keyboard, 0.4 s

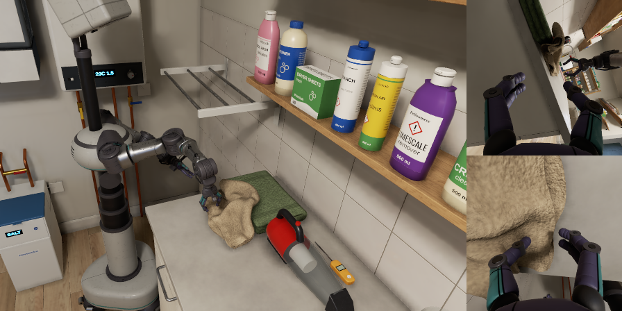R -33 787 942, 13 99 6, -89 15 -43, 33, tips 0 -22 95, 8 22 97, -8 22 96. L -146 820 1207, 74 8 -67, -28 -87 -41, 45, tips 0 29 96, 8 -28 97, -8 -28 97. Camera 843, 3 51 86, 100 -6 0

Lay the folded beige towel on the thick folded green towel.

R> a3 f32 i2 l3 z3 thumb 0 -4 0 index 0 2 0 middle 0 2 0
